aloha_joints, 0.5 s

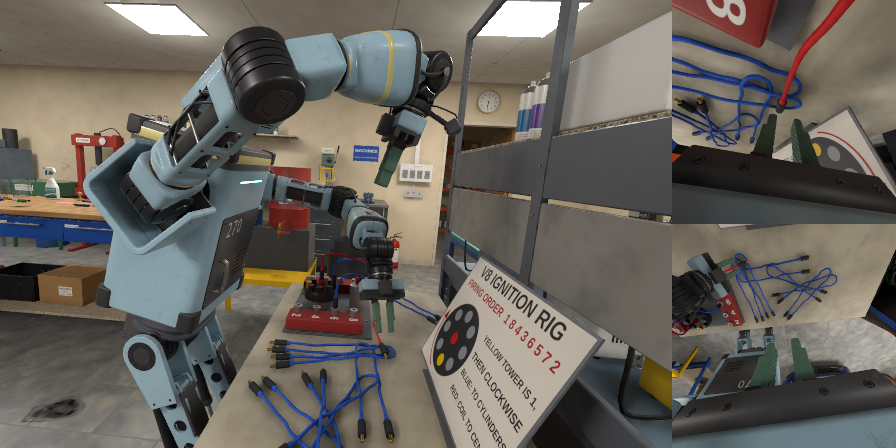R joints 142 29 -111 72 132 -114 35, 456 -223 442, -31 -4 -95, 14 -99 0, 21. L joints 97 13 -106 83 -91 40 -7, 499 -73 69, 13 -51 -85, 97 23 1, 21. Torso joints 492. Base. Camera 417 -860 455, -7 98 -16, 100 8 5
[1.687, 0.228, -1.854, 1.446, -1.591, 0.697, -0.127, 0.19, 2.479, 0.501, -1.943, 1.259, 2.310, -1.993, 0.606, 0.19, 0.492, 0.000, 0.000, 0.000]

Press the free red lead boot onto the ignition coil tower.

[1.663, 0.198, -1.868, 1.407, -1.599, 0.677, -0.130, 0.19, 2.479, 0.502, -1.943, 1.258, 2.310, -1.994, 0.604, 0.19, 0.492, 0.000, 0.000, 0.000]
